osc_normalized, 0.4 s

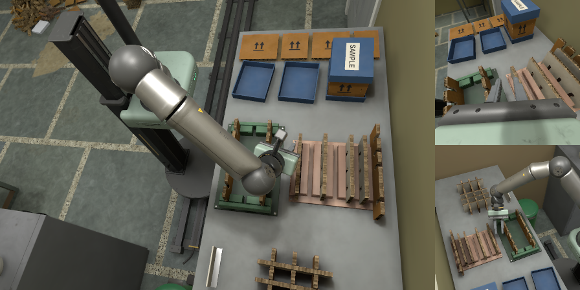R 522 -215 996, 22 71 -66, 95 -30 -1, 25. Camera 557 -599 1797, -26 41 -88, 96 17 -21

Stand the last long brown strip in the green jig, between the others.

[0.398, -0.063, 0.000, 0.000, -0.003, -0.453, 0.54]
